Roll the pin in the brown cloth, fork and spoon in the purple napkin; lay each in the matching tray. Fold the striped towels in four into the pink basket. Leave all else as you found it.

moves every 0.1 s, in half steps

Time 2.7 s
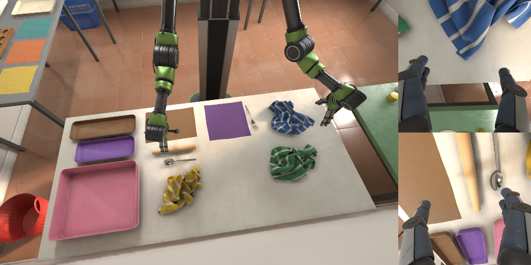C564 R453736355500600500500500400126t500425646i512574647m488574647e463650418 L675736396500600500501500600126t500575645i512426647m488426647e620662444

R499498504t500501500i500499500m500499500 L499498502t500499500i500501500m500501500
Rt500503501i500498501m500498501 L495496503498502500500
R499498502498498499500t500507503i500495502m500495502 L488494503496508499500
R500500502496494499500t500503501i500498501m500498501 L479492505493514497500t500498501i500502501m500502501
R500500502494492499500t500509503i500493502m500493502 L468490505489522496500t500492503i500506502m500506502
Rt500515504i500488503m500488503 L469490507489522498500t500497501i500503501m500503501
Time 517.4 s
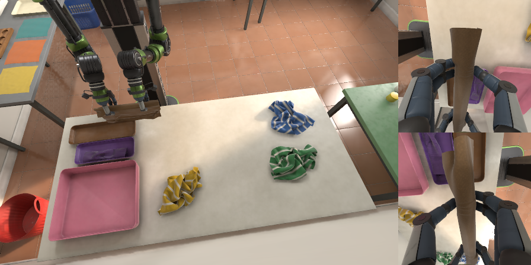C564 R393695378500600500486500599025t500480644i512522646m488522646e345681457 L432695383501600500514500401027t500521644i512478646m488477646e444681474

B500509500
B500508500
B500507500
B500507500
B500506500
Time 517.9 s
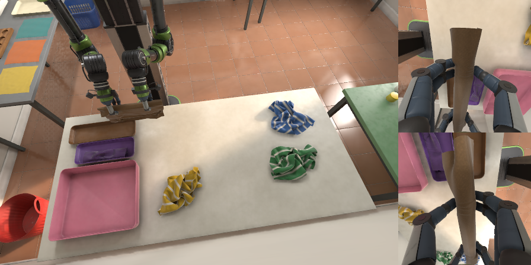C564 R397695378500600500486500599025t500480644i512522646m488522646e349681457 L436695384501600500514500401027t500521644i512478646m488477646e449681475

B500505500
B500504500
hold
B500502500
hold
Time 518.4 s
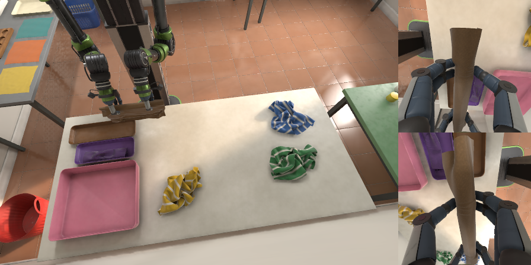C564 R398695379500600500486500599025t500480644i512522646m488522646e351681457 L438695384501600500514500401027t500521644i512478646m488477646e451681475

hold
B499501500
B500503500
B500504500
B500505500
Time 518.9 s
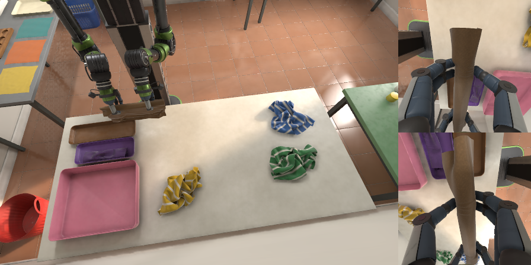C564 R399695379500600500486500599025t500480644i512522646m488522646e352681458 L439695385501600500514500401027t500521644i512478646m488477646e452681476

B500506500
B500507500
B500507500
B500508500
B500509500
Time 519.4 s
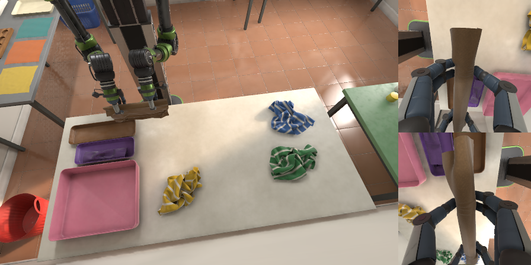C564 R403695379500600500486500599025t500480644i512522646m488522646e356681458 L443695385501600500514500401027t500521644i512478646m488477646e455681476

B500510500
B500510500
B500510500
B500510500
B500511500
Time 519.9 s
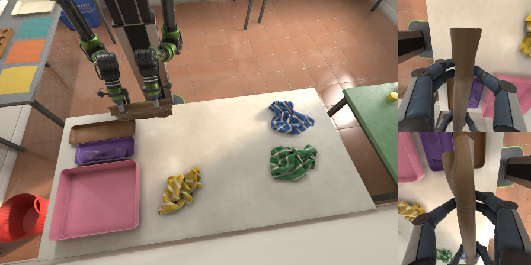C564 R409695380500600500486500599025t500480644i512522646m488522646e361681459 L448695386501600500514500401027t500521644i512478646m488477646e461681477

B500511500
B500511500
B500510500
B500510500
B500510500
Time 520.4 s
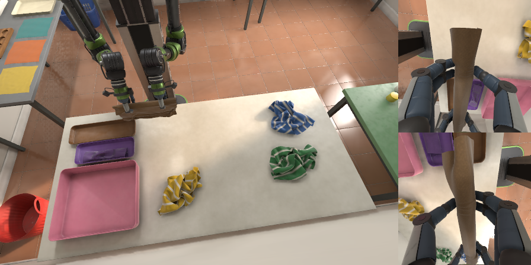C564 R415695381500600500486500599025t500480644i512522646m488522646e367681460 L454695387501600500514500401027t500521644i512478646m488477646e466681478

B500509500
B500508500
B500508500
B500507500
B500506500
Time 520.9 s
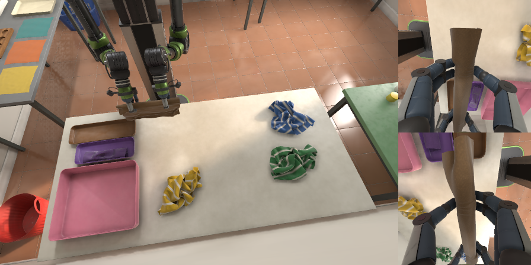C564 R419695382500600500486500599025t500480644i512522646m488522646e371681460 L458695387501600500514500401027t500521644i512478646m488477646e471681478

B500505500
B500504500
B500503500
hold
hold
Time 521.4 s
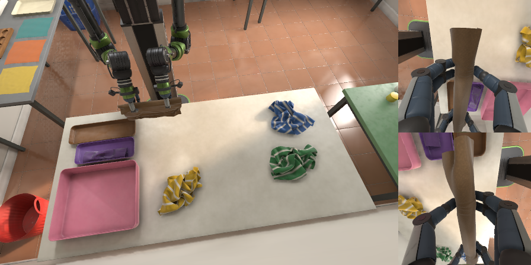C564 R421695382500600500486500599025t500480644i512522646m488522646e373681461 L460695387501600500514500401027t500521644i512478646m488477646e473681479

B500501500
B500503500
B500506500
B500507500
B500509500
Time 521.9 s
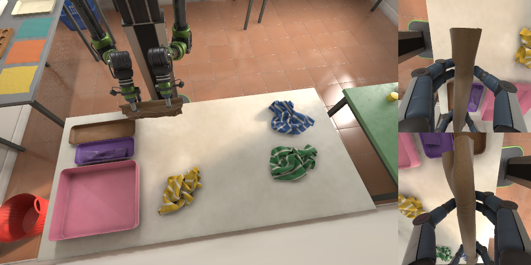C564 R423695382500600500486500599025t500480644i512522646m488522646e375681461 L462695388501600500514500401027t500521644i512478646m488477646e475681479

B500509500
B500510500
B500509500
B500509500
B500507500
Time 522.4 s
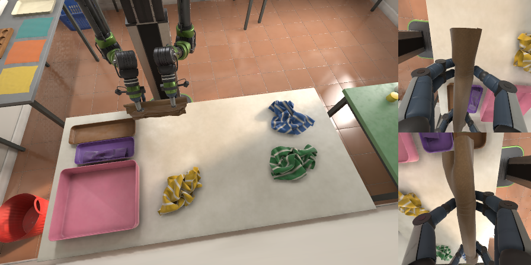C564 R428695383500600500486500599025t500480644i512522646m488522646e380681462 L467695388501600500514500401027t500521644i512478646m488477646e480681479

B500505500
B500503500
hold
hold
hold
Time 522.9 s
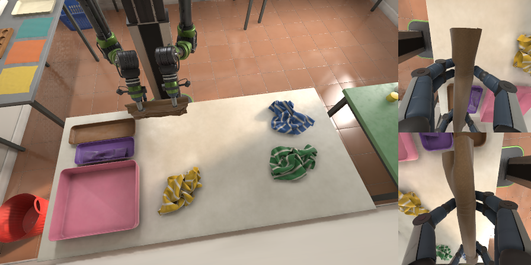C564 R429695383500600500486500599025t500480644i512522646m488522646e382681462 L468695389501600500514500401027t500521644i512478646m488477646e481681480

hold
hold
hold
R500498502 L500498502
hold
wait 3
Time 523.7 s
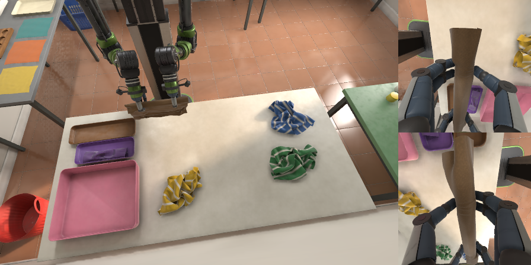C564 R429695383500600500486500599025t500480644i512522646m488522646e382681462 L468695389501600500514500401027t500521644i512478646m488477646e481681480

hold
R502502496 L501502494
R503504486 L503506486
R503510472 L503510472
R504516459 L504516461
R506520453 L506520453
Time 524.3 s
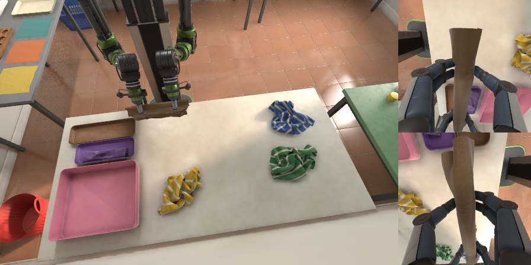C564 R429696380500600500486500599025t500480644i512522646m488522646e383680459 L469696386501600500514500401027t500521644i512478646m488477646e481681477

R506524451 L507524449
R508526451 L508528451
R506528453500500500500 L508530453
R506530455 L506530457
R506532459 L506532457
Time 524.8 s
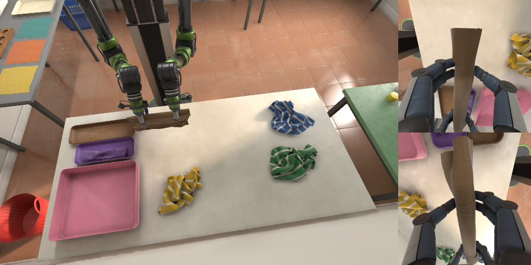C564 R431703368500600500486500599025t500480644i512522646m488522646e386679453 L470703374500600501514500401027t500521644i512478646m488477646e480680470

R504534461 L506534459
R505534463 L504536461
R505536463 L505536463
R505540463 L505540465
R505544465 L505544465
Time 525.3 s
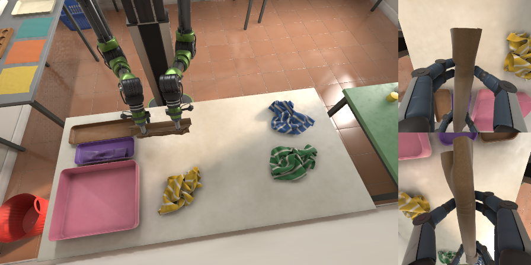C564 R432711359500600500486500599025t500480644i512522646m488522646e388677449 L472711365501600500514500401027t500521644i512478646m488477646e480679465

R505548467 L505548465
R503548470 L505550469
R504550476 L504550476
R503548484 L503548484
R500546496 L502546496
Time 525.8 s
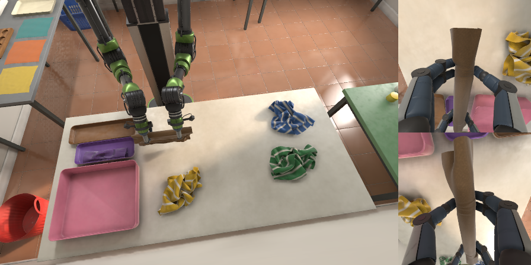C564 R433720353500600500486500599025t500480644i512522646m488522646e389676445 L473720359501600500514500401027t500521644i512478646m488477646e480678461

R497544512 L499544512
R495544529 L497544528
R494542541 L494542541
R492540549 L492540547498500500500
R492538549 L492538549
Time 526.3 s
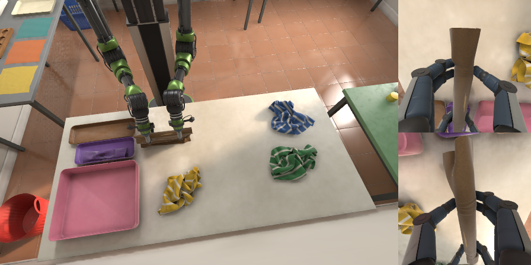C564 R433730357500600500486500599025t500480644i512522646m488522646e387678450 L472730363501600500514500401027t500521644i512478646m488477646e480679467

R492538547 L494538547
R492540545 L494538545
R492540543 L494540543
R492540543 L494540545
R492536545 L494538545
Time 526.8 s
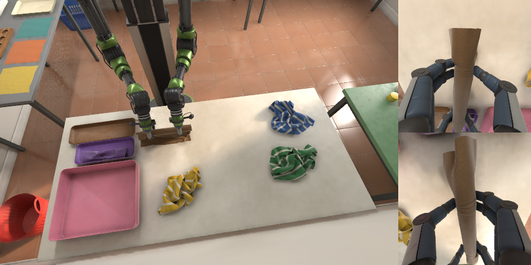C564 R431739367500600500486500599025t500480644i512522646m488522646e383680458 L471739373500600500514500401027t500521644i512478646m488477646e481681476

R492536547 L494536547
R492536547 L494536545
R492536547 L494536547
R492536545 L494536547
R492534547 L494534547
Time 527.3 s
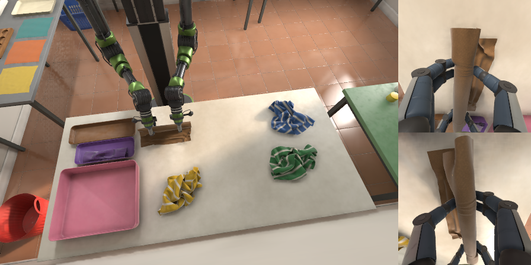C564 R430747376500600500486500599025t500480644i512522646m488522646e379681465 L469747381500600500514500401027t500521644i512478646m488477646e482682484

R492534547 L494534547
R492532549 L492532549
R492530549 L492530549
R491528551 L493528551
R491526553 L493526551
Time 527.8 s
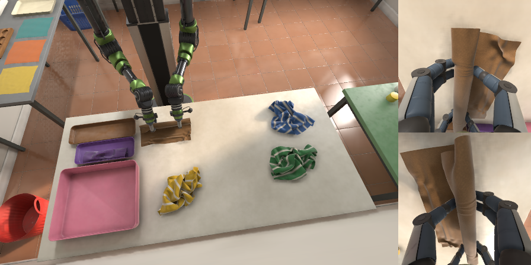C564 R428754386500600500486500599025t500480644i512522646m488522646e375682471 L468755392500600500514500401027t500521644i512478646m488477646e484682492

R491522551 L493522551
R492518549 L494518549
R494514541 L496514543
R495510533 L497508532
R496504520 L498504520
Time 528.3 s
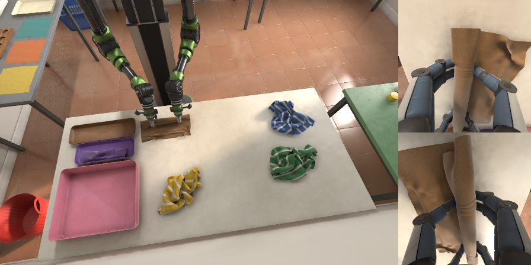C564 R427758396500600500486500599025t500480644i512522646m488522646e370681477 L467759401500600499514499401027t500521644i512478646m488477646e486681500

hold
hold
hold
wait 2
R500500502 L500500502
R500502500502500502500 L500502500500498500500
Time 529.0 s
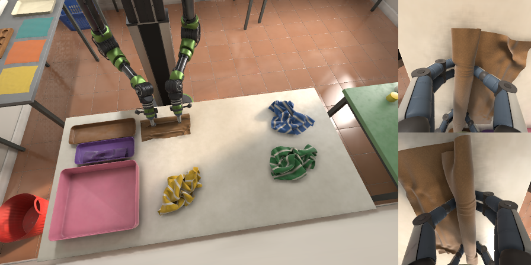C564 R427759397500600500486500599025t500480644i512522646m488522646e369681477 L466759403500600500514500401027t500521644i512478646m488477646e487681500

hold
Ri500488497 L500500500502500500500
R498500502500500500500t500510497i500491498m500491498 Lt500490497i500509498m500509498
Rt500499500i500499500m500499500 Lt500499500i500501500m500501500
Rt500493501i500504500m500504500 Lt500506501i500496500m500496500
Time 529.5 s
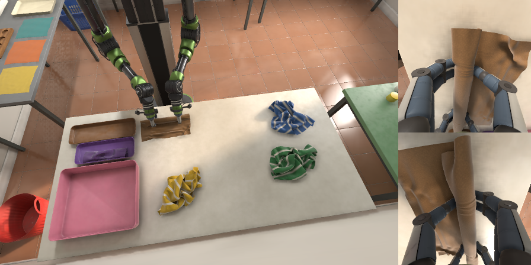C564 R427759397499600501486499599026t500479644i512522646m488522646e370681477 L466759402500600501514501401028t500522644i512478646m488477646e486681500

R500498502t500492501i500505500m500505500 Lt500507501i500495500m500496500
Rt500493501i500506500m500506500 Lt500507501i500495500m500495501
Rt500496501i500503500m500503500 Lt500504501m500498501
Rt500499500m500501500 Lt500501500i500499500
Rt500498500i500502500m500502500 Lt500502500i500498500m500498500
hold
Rt500497500i500503500m500503500 Lt500502500i500497500m500497500
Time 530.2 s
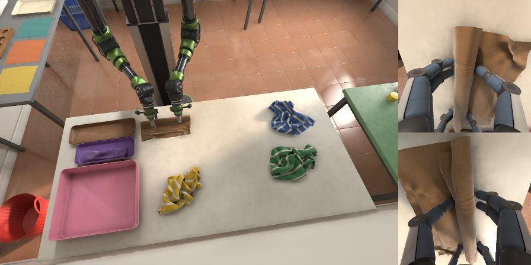C564 R427759397499600501486499599042t500470645i512529646m488529646e370681477 L466759402500600501514501401042t500530645i512471646m488471647e486681500

R498498502496500498500 L500498502496500500500
R498496504492500499500 L500496502492500499500t500502500i500498500m500498500
R498494504478500498500i500501500 L500494504480498498500
R499492506465500495500 L499492506465500495500t500501500
R499490508457500494500 L499490510457500494500
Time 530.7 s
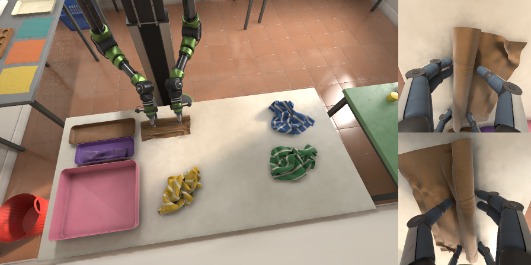C564 R427759397501599487486513598045t500468645i512530646m488530646e367681480 L467758402502599488515488402046t500532645i512469646m488469647e488680504

R499488510455500492500 L497488510455500494500m500501500
R499488510455498494500t500504500i500497500m500497500 L497488510455500494500t500496499i500503499m500504499
R499488510457498494500t500503500i500498500m500498500 L497488510457502494500t500497500i500503500m500503500
R499490510463498495500t500505499i500496499m500496499 L497490510463502493500t500495499i500504499m500504499
R499492510471500495500t500502500i500498500m500497500 L497492510470502497500t500498500i500502500m500503500
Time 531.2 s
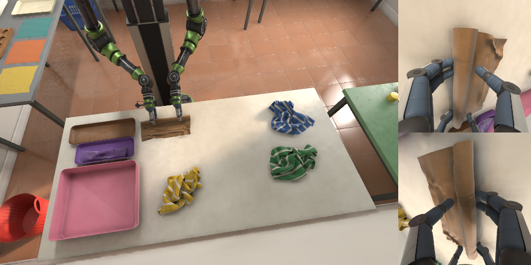C564 R426756398505591458487542590039t500472645i512528646m488528646e358680485 L466756404506591459513459410039t500528645i512472646m488473646e495678513

R501492510478500496500t500503500i500498500 L497492508476500498500t500498500
R499494508484500495500t500507498i500495499m500494499 L499494508482500498500t500493499i500505500m500506499
R499496508488500497500t500500501i500499500m500500501 L499496506486500497500t500497501i500504501m500503501
R501498506490500499500t500504500i500497500m500497500 L499496506490500499500t500497501m500503501
R500498504t500500501i500499501 Lt500500501i500500501m500500501
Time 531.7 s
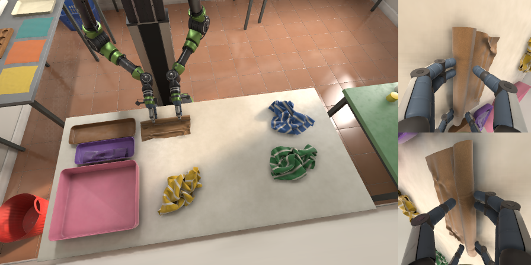C564 R426755399507586449488552585032t500476645i512525646m488524646e355679485 L466755405507585449512448415030t500524645i512476647m488477647e498677514

Rt500503499i500498500m500497499 Lt500493498i500505498m500506498
R500498502t500509497i500493498m500492498 L500500502t500499500i500502500m500501500
Rt500501500i500499500m500499500
Rt500505499i500496499m500496499 Lt500503501
R498500502t500495502i500502501m500503501 Lm500499500
Ri500501501m500502501
